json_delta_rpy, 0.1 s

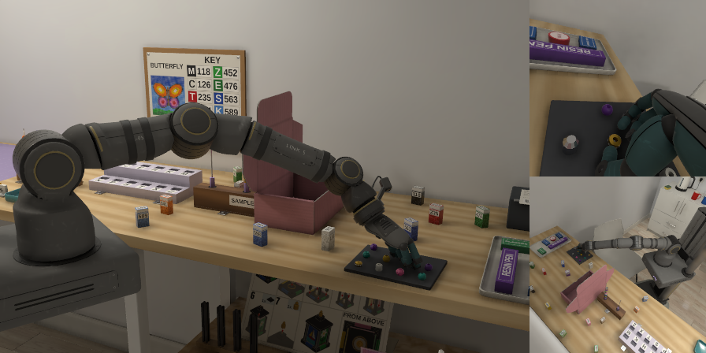R 650 -297 11, 42 -8 -90, -19 -98 0, 14, tips 14 21 90, 14 58 91, 5 36 63. Base. Camera -170 -1005 498, 54 80 -28, 83 -56 -1

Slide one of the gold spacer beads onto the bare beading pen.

{"arm": {"position": {"x": -0.1, "y": 0.0, "z": -0.9}}}
